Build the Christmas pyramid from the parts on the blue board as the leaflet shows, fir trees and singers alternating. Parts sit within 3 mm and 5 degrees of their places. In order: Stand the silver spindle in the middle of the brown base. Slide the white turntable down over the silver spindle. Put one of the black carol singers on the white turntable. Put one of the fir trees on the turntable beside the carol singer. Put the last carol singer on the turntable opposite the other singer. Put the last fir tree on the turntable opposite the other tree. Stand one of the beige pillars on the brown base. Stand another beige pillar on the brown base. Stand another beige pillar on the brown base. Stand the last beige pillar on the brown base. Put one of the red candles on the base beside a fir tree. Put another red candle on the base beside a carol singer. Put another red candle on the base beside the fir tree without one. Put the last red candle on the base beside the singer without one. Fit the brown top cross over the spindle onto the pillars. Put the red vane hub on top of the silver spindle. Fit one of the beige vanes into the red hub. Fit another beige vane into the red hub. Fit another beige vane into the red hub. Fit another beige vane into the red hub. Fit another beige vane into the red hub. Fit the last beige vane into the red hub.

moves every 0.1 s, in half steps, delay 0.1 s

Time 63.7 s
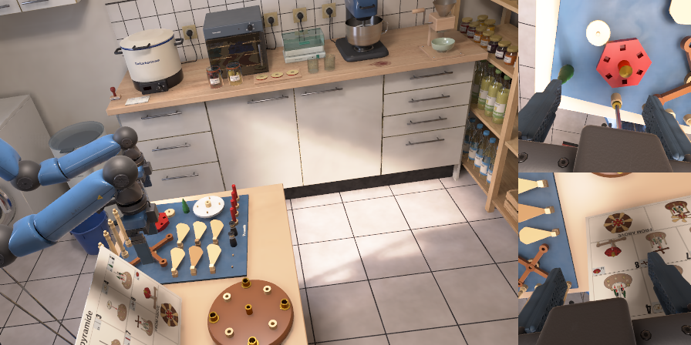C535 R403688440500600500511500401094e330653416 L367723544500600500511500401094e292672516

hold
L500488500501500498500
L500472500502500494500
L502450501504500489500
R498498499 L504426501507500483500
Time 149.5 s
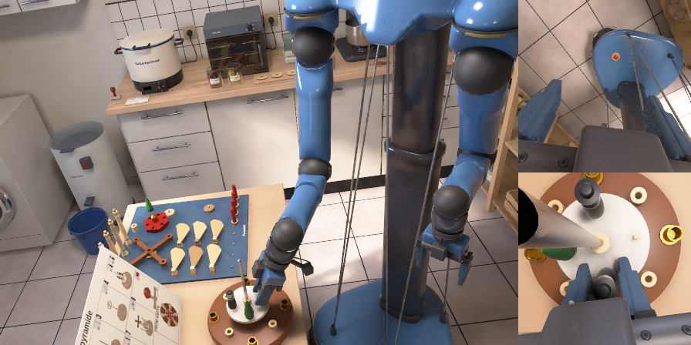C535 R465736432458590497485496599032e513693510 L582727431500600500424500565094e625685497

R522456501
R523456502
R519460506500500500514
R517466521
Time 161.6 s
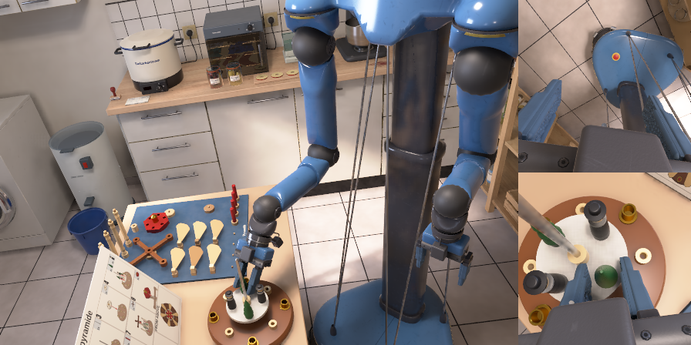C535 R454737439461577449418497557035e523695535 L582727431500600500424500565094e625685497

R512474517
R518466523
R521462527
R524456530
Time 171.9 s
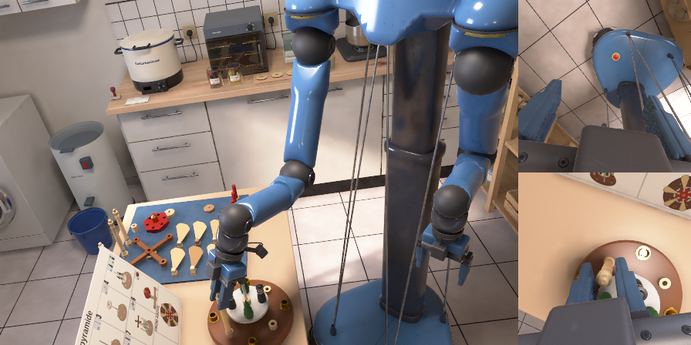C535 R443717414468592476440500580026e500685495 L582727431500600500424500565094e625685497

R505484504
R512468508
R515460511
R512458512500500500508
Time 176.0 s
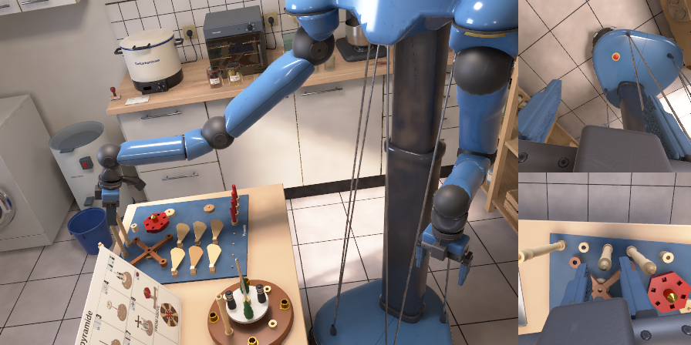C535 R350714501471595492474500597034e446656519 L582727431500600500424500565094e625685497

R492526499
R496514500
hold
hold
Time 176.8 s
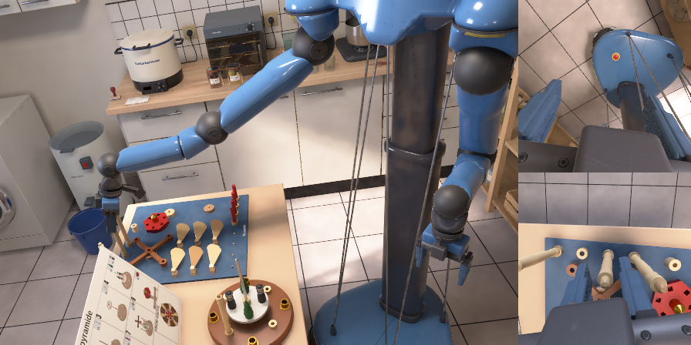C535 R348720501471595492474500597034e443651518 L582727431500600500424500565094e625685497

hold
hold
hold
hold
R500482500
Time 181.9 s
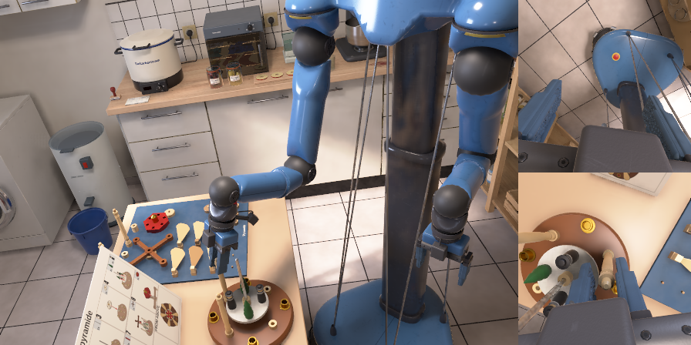C535 R440717443476595482441501581027e502691510 L582727431500600500424500565094e625685497

R504484502
R508466506
R512458508
R511458509500500500508
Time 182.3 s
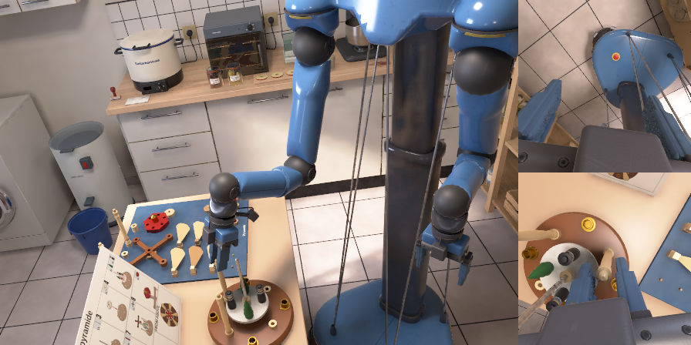C535 R441713444476595482441501581027e502691510 L582727431500600500424500565094e625685497

R504464511
R492474514499502502500
R472482523496502505500
R454484534495500506500
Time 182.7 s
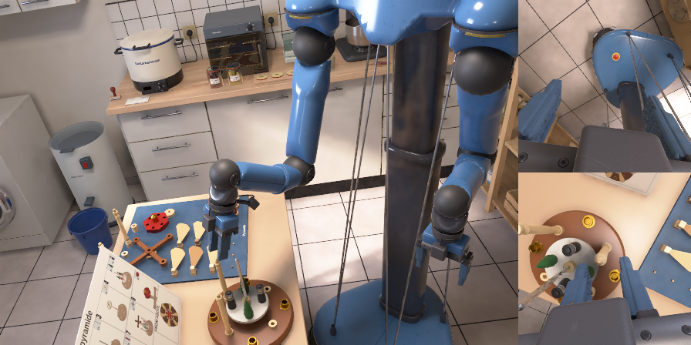C535 R441706446475595481441501581035e501691509 L582727431500600500424500565094e625685497

R437482546495502506500
R424476556
R417476562498502504500
R417476563501504503500
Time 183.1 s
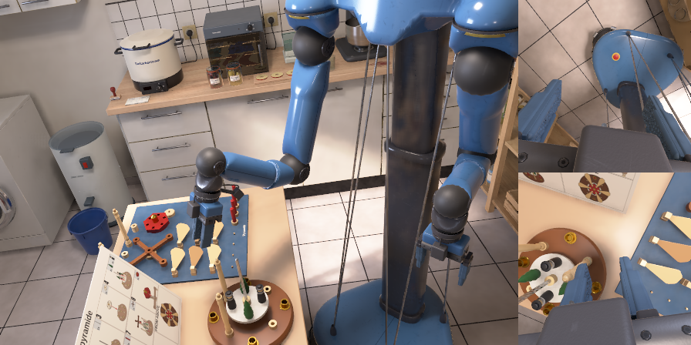C535 R428701456471593478442501581035e496690512 L582727431500600500424500565094e625685497

R419476562
R419478562502504501500
R419484562
R418488564502502501500
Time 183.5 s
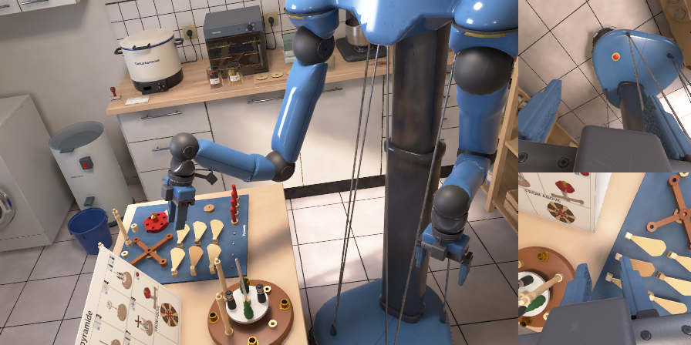C535 R410696470470593479444501583035e486687513 L582727431500600500424500565094e625685497

R418496564503504497500
R418504564504504495500
R418514564504502495500
R421520563502502495500
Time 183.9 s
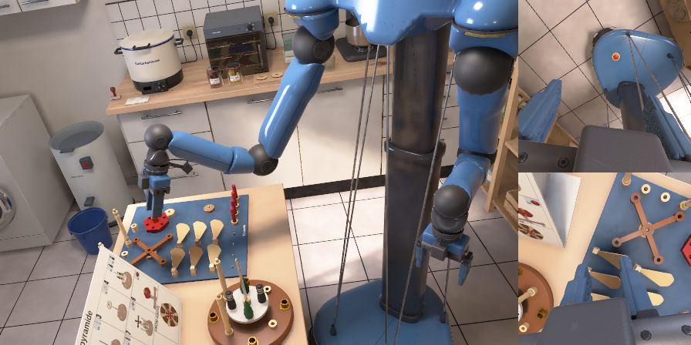C535 R391696484472594482446500584035e473681516 L582727431500600500424500565094e625685497

R421524563502504496500
R420526561
R420528561502502501500
R422528561500504500500
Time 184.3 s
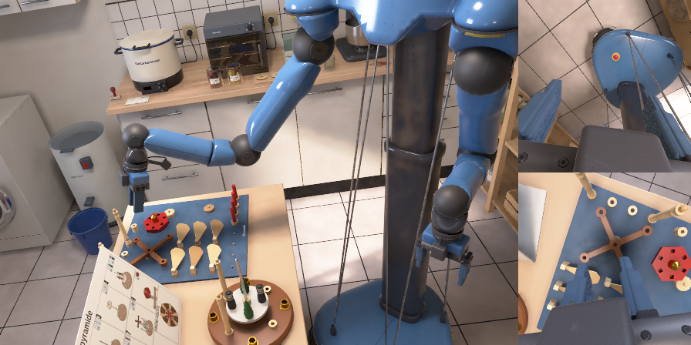C535 R373701498475595483447501585035e462674521 L582727431500600500424500565094e625685497

R424528558499504502500
R428526553
R444518541501502503500
R464512527
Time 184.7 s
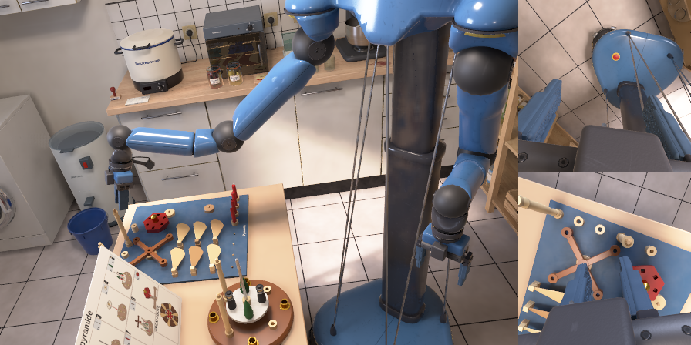C535 R356707511474595484449501586035e450663527 L582727431500600500424500565094e625685497

R483506512
R497500503
hold
hold
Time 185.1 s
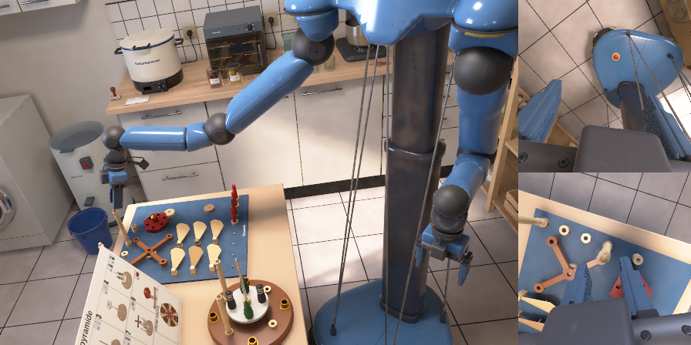C535 R351709515474595484450500586035e447658528 L582727431500600500424500565094e625685497

hold
hold
R495514498
R489528495
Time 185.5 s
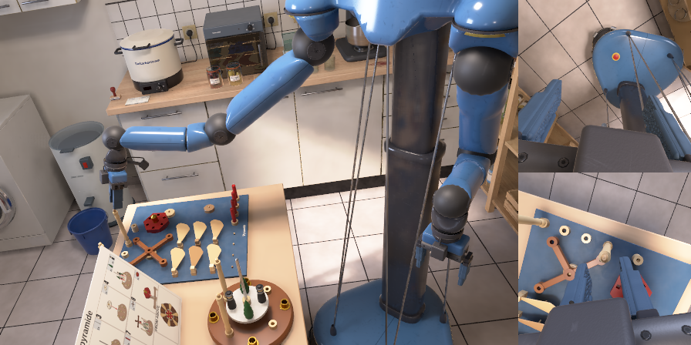C535 R351709515473595484450500586035e447658528 L582727431500600500424500565094e625685497

R489536495
R489538495
R490534493
R494528495
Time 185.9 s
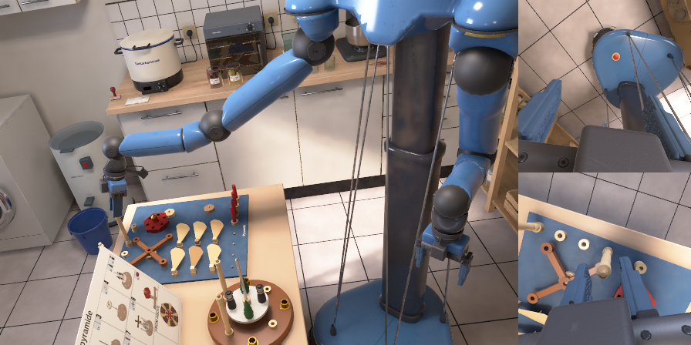C535 R349718514474595484450500586035e444655528 L582727431500600500424500565094e625685497

R496514498
hold
R500498500
R500500500500500500466
hold
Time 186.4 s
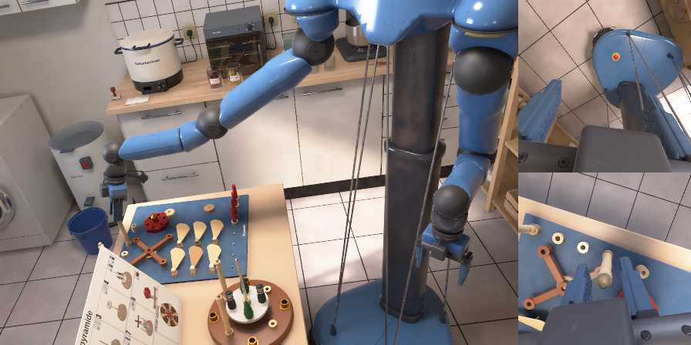C535 R348720514473595484450500586035e443652527 L582727431500600500424500565094e625685497

hold
R500498500
hold
hold
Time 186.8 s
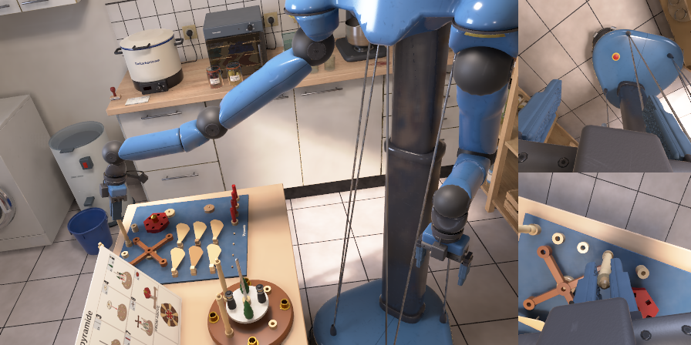C535 R348720514473595484450500586014e442652527 L582727431500600500424500565094e625685497

hold
hold
R500482500
R501466498
R508458497499500502500
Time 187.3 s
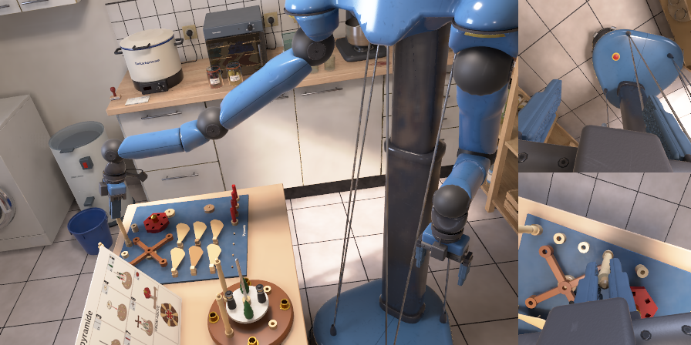C535 R348718513473595484450500586014e443652527 L582727431500600500424500565094e625685497

R517458492499498506500
R532460483500496511500
R544462476498496514500
R558464469497494516500
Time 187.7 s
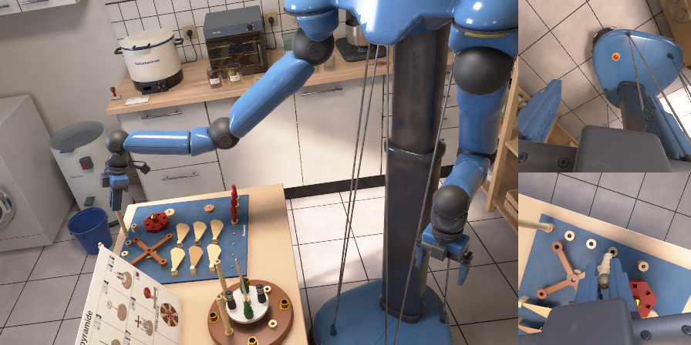C535 R353709511468593483448497585014e449661527 L582727431500600500424500565094e625685497

R574466463497492516500
R587478458497492512500
R593492454498492504500
R595502455498490499500
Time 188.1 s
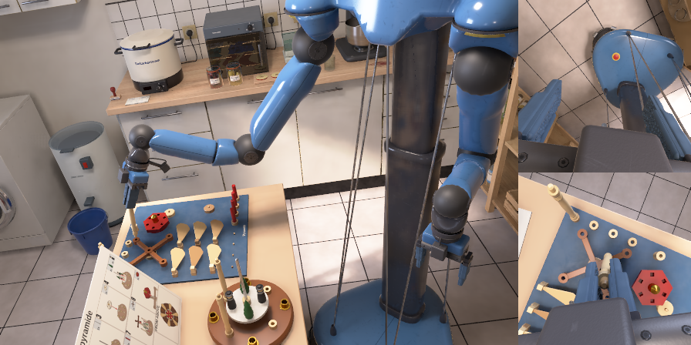C535 R370702503459589480444493583014e466677525 L582727431500600500424500565094e625685497

R593506454496490498500
R594506452496492498500
R596506453497492497500
R596506453499490497500
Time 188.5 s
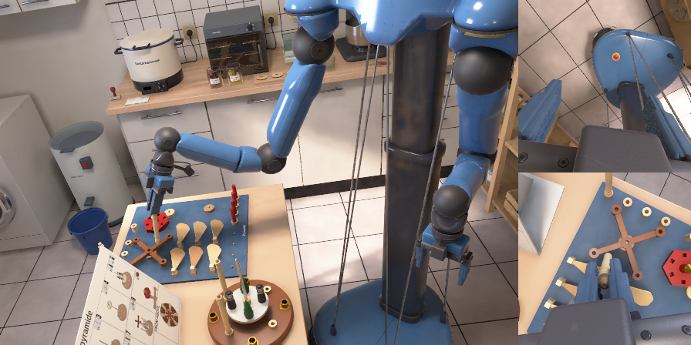C535 R391703493461589475439495579014e481686523 L582727431500600500424500565094e625685497

R596506453498490499500
R595506455496492498500
R595506455497492497500
R595506455499490497500
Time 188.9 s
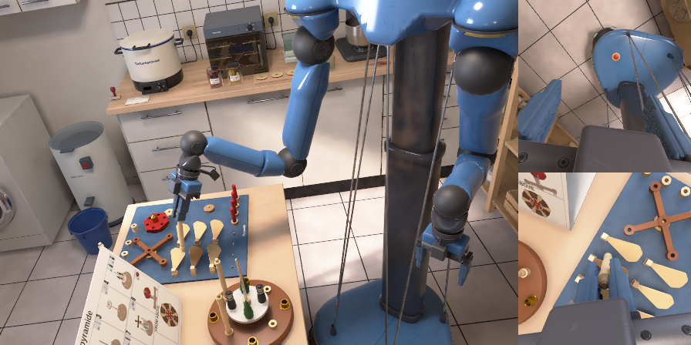C535 R412704483463589472434497575014e496692523 L582727431500600500424500565094e625685497

R595508455499490497500
R593506454496492498500
R593504454496492498500
R595504455497490497500
